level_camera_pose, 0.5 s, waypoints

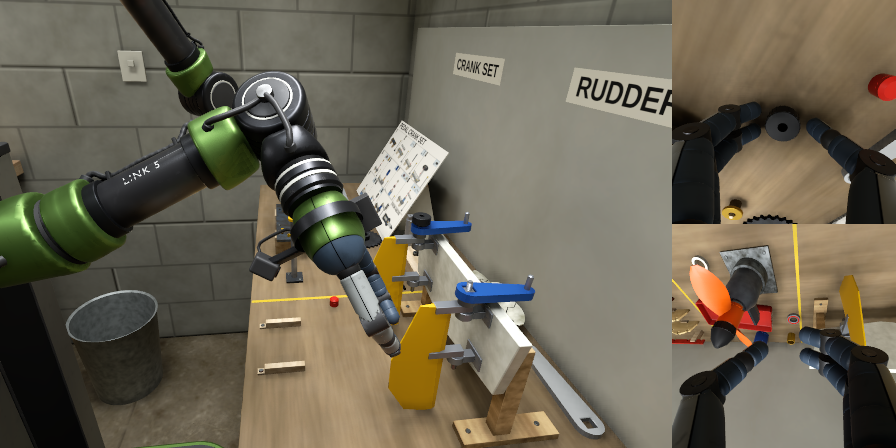R 56 268 322, 48 87 -10, -7 15 99, 29, tips 0 -24 146, 12 23 147, -12 22 147. L -49 521 1213, -3 100 -3, 79 4 61, 43, tips 0 31 145, 12 -30 147, -12 -30 147. Base. Camera 539, 1 43 90, 100 -3 0
R514567330548587490493515599029t500500500i500500500m500500500 L488630553497600497579504561043t500500500i500500500m500500500 B500500500

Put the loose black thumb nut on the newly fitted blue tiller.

R514567331548587490493515599030 L488630553497600497579504561024t500491501i500511500m500511500
